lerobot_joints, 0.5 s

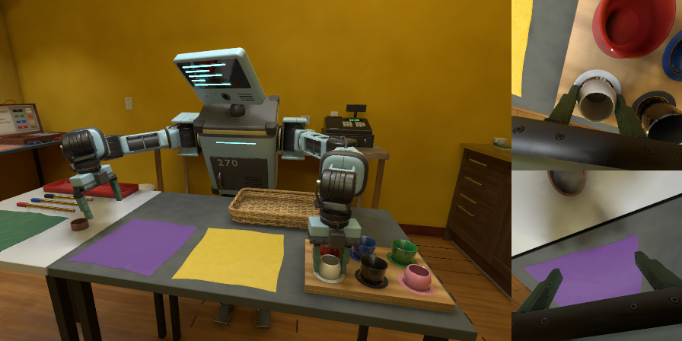R joints 108 56 -64 88 93 -103 -49, 538 -356 94, -8 18 -98, -98 14 10, 110. L joints 122 30 -94 47 -87 88 -160, 678 334 42, 0 0 -100, -6 100 0, 53. Torso joints 350. Base. Camera 1232 221 435, -95 -12 -27, -13 99 1
{"right_j1.pos": 107.8, "right_j2.pos": 56.1, "right_j3.pos": -64.2, "right_j4.pos": 88.1, "right_j5.pos": 93.3, "right_j6.pos": -102.9, "right_j7.pos": -49.2, "right_grip.pos": 100, "left_j1.pos": 121.5, "left_j2.pos": 30.4, "left_j3.pos": -93.9, "left_j4.pos": 47.3, "left_j5.pos": -87.2, "left_j6.pos": 87.8, "left_j7.pos": -160.0, "left_grip.pos": 48, "t1.pos": 350.0, "forward.pos": 0.0, "left.pos": 0.0, "turn_left.pos": 0.0}

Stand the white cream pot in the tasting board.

{"right_j1.pos": 115.1, "right_j2.pos": 49.8, "right_j3.pos": -73.9, "right_j4.pos": 86.8, "right_j5.pos": 87.1, "right_j6.pos": -101.7, "right_j7.pos": -47.5, "right_grip.pos": 100, "left_j1.pos": 121.3, "left_j2.pos": 30.4, "left_j3.pos": -93.9, "left_j4.pos": 47.1, "left_j5.pos": -87.2, "left_j6.pos": 87.6, "left_j7.pos": -160.1, "left_grip.pos": 40, "t1.pos": 350.5, "forward.pos": 0.0, "left.pos": 0.0, "turn_left.pos": 0.0}
